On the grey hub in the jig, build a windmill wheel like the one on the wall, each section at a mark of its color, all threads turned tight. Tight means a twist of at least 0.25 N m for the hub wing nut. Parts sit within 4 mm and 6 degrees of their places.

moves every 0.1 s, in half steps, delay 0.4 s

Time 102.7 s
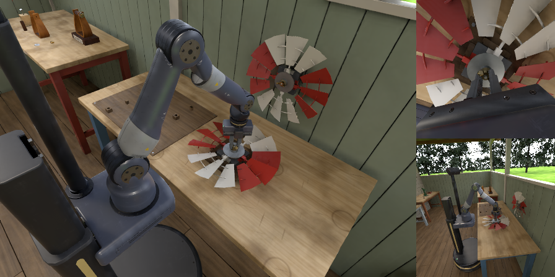C542 R538677431501600500596499472017e488558397

R500500500500504500500
hold
hold
R500500500500474500531
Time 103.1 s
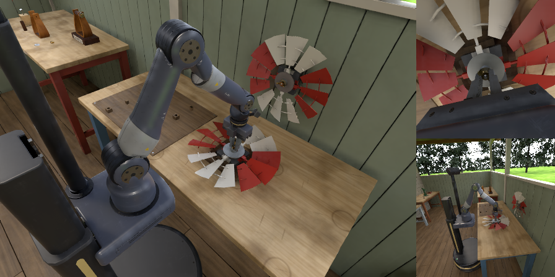C542 R538677431501600500569499428017e488558397

R500500500500446500500
R500500500500418500500
R498498499500396500500
R499498498500386500500
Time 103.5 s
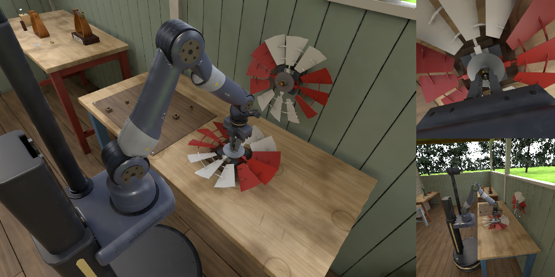C542 R538677431501600500570499429017e488558397

R499500498500382500500
R501500498500382500500
R500498500499384502500
R498498499499384502500
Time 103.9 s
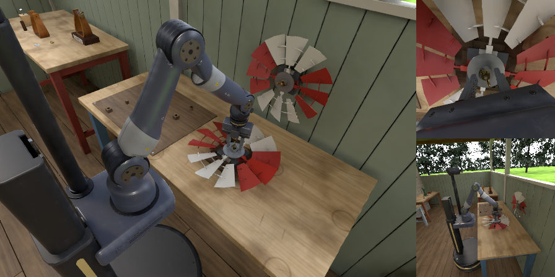C542 R538677431501600500599499488048e488558397

R498500499502382501500
R499500498502382501500
R501498498500382500500
R501498498500384500500
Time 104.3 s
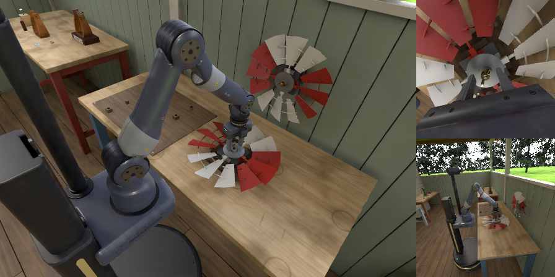C542 R538677431501600500572500570048e488558397

R500500500500392500500
R498500499500432500500
R498498499500476500500
hold
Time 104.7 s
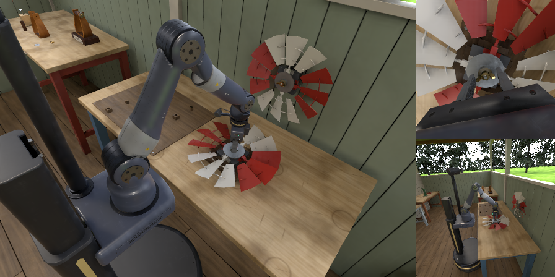C542 R538677431501600500491500600048e488558397

hold
R501500498500502500460
R501500498500502500460
R499500498500500500460
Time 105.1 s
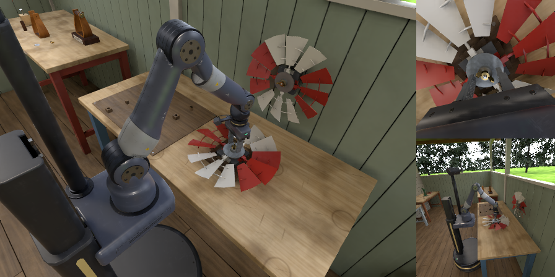C542 R538677431500600500451500587048e488558397

R498498499500500500462
hold
hold
R500498500502504499500
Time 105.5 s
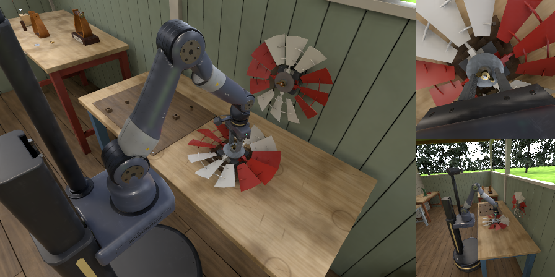C542 R538677431500600500452500588033e488558397

R500498500502522499500
R500498500500546500500
R500498500500572500500
R500500500500590500500
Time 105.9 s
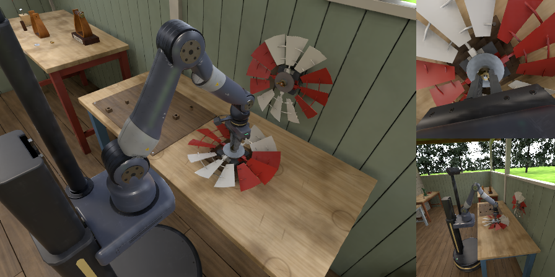C542 R538677431500600500452500588017e488558397

R500500500500600500500
R500500500500600500500
R500500500500602500500
R500500500500602500500
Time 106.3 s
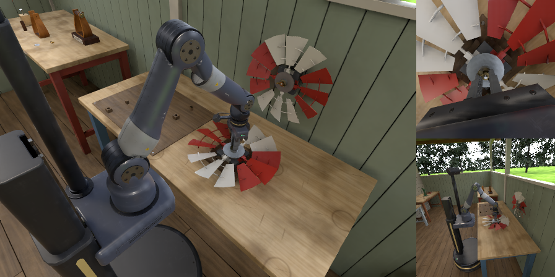C542 R538677431501600500492500600017e488558397

R500500500500600500500
R500500500500602500500
R500500500500600500500
R500500500500598500500
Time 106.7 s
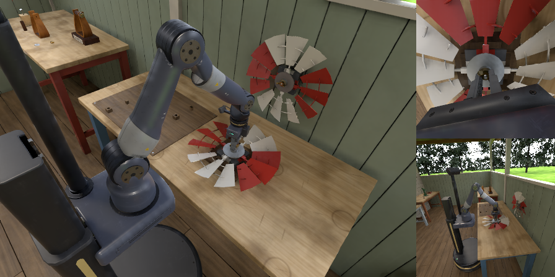C542 R538677431501600500563499578017e488558397

R500500500500574500500
R500500500500548500500
R500500500500536500500
R500500500500534500500
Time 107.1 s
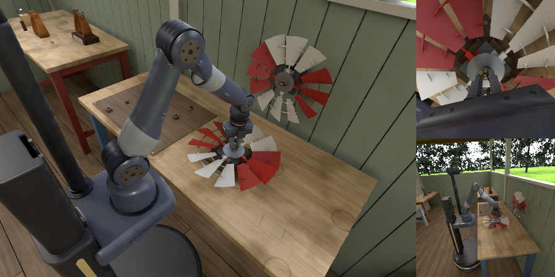C542 R538677431501600500599499513017e488558397

R500498500500534500500
R500498500500534500500
R500498500500534500500
R500498500500534500500
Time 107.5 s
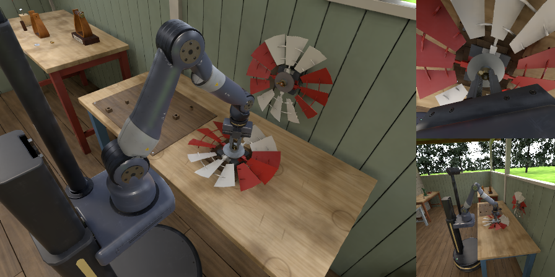C542 R538677431501600500597499477017e488558397

R500498500500526500500
R500498500500518500500
R500498500500514500500
R500498500500514500500
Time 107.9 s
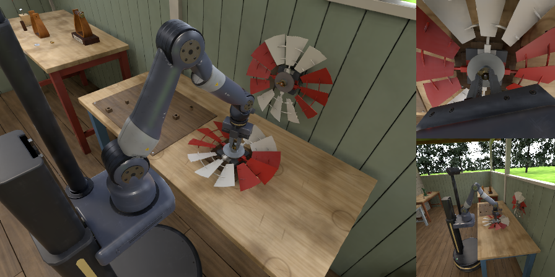C542 R538677431501600500588499453017e488558397

R500498500500514500500
R500498500500514500500
R500498500500512500500
R500498500500512500500
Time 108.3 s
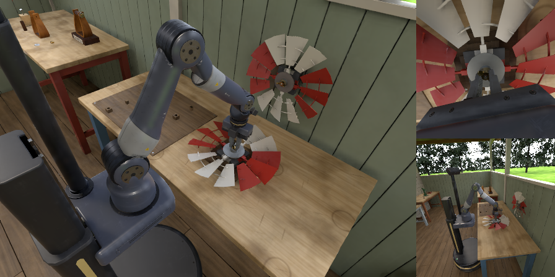C542 R538677431501600500582499443017e488558397

R500498500500514500500
R500498500500514500500
R500498500502514501500
R500498500502514501500
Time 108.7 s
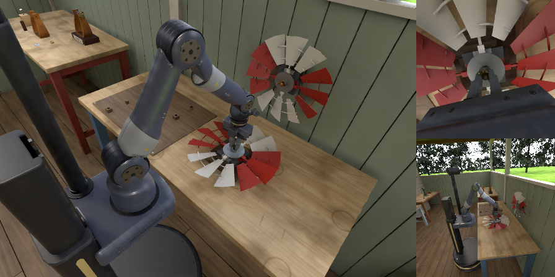C542 R538677431501600500577499436017e488558397

R500498500500510500500
R500500500500496500500
hold
hold
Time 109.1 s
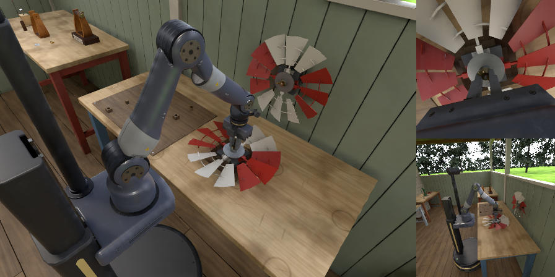C542 R538677431500600500571500430018e488558397

hold
hold
R500500500500498500533
hold
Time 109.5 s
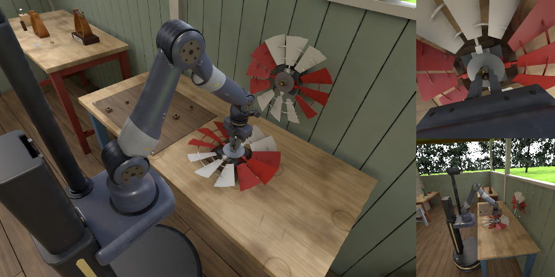C542 R538677431500600500572500430017e488558397

R499500498
hold
R499498498
hold
R498490499
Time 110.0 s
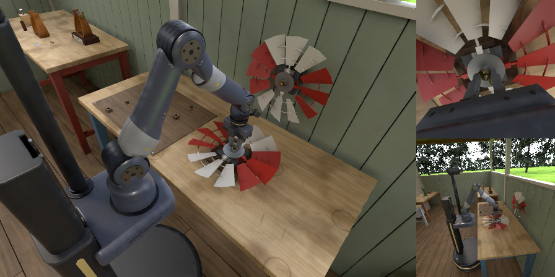C542 R538677431500600500572500431036e488559398

R498474499
R501450498503496497500
R499428498507490490500
R492416493510478480500
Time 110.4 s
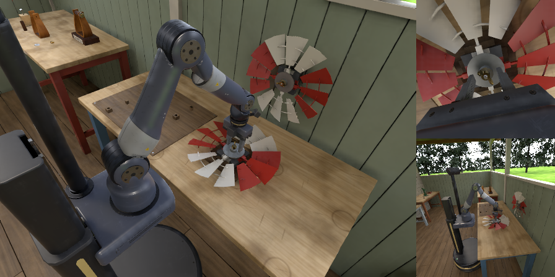C542 R538677431500600500572500431050e488558397

R481412486515464471500
R471414479514458469500
R462424474508458473500
R461438476502464480500
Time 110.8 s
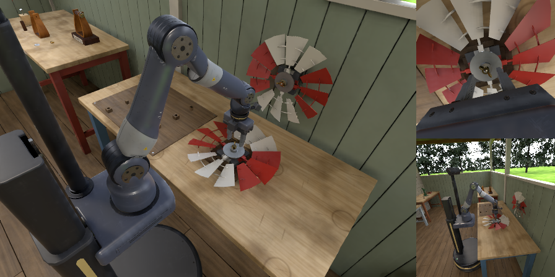C542 R538664431506600504576498435050e477552390

R465450477497472489500
R474464482495482496500
R481474486498490499500
R490484493
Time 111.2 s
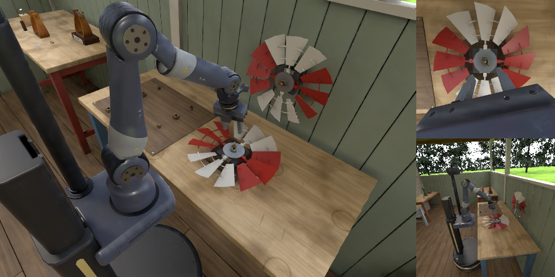C542 R531647426524596516590484460050e456545375

R497494497
hold
R501500498
hold
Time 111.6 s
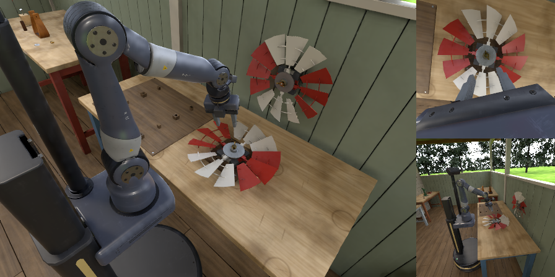C542 R525639423526595518594480472050e448544370

hold
hold
hold
hold
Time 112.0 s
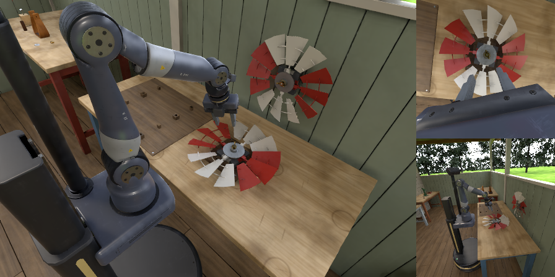C542 R525639422525595517594480472050e448544370

hold
hold
hold
hold
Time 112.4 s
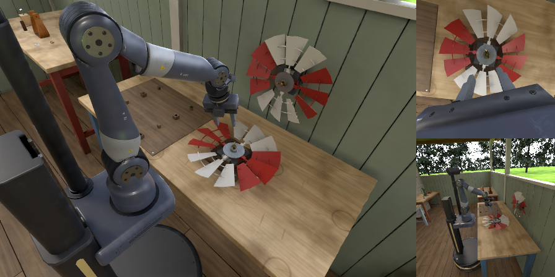C542 R525639422525595517594480472050e448544370

done
